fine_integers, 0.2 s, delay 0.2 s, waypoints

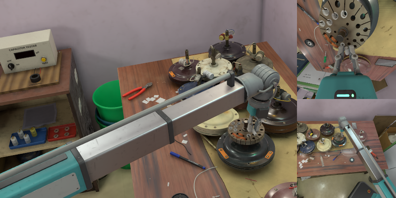R 398 846 925, -10 -12 -99, 65 74 -16, 11. Camera 820 -99 1811, -55 60 -58, 79 60 -13
39781,84597,92479,-10900,-28772,2271,1073

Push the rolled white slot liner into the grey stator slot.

39789,84614,93256,-10763,-28854,2163,21
